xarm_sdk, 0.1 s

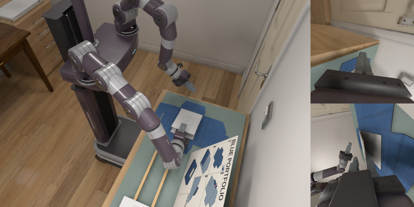R 511 -170 72, -6 94 -34, -1 -34 -94, 26. L 488 98 72, 79 -1 -62, 62 -2 79, 0. Base. Camera 623 -752 1012, -25 57 -79, 93 38 -2
right.set_servo_cartesian([511.1, -170.1, 72.4, -110.0, 1.9, 3.0])
right.set_gripper_position(234)
left.set_servo_cartesian([488.2, 97.7, 72.3, 128.1, -0.3, 89.0])
left.set_gripper_position(0)
base.move(0.0, 0.0, 0.0)

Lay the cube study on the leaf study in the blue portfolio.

right.set_servo_cartesian([510.9, -172.4, 65.4, -114.8, 1.6, 2.8])
left.set_servo_cartesian([488.5, 97.7, 72.1, 128.0, -0.3, 89.0])
base.move(0.0, -0.1, 0.0)
